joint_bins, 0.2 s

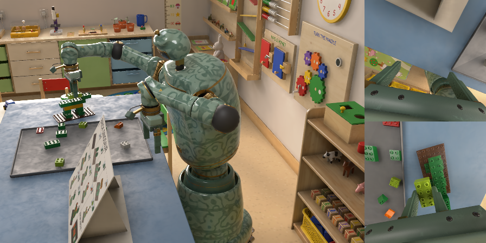R joints 131 61 -100 91 -121 123 -20, 557 -384 133, 0 2 -100, 14 -99 -2, 31. L joints 162 70 -118 131 158 -119 98, 393 299 163, 0 0 -100, 0 -100 0, 110. Torso joints 153. Base. Camera 819 1597 893, -35 -83 -43, -92 39 0

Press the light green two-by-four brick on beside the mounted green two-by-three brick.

128 134 124 119 126 126 111 0 128 128 128 128 128 128 128 255 128 128 128 128
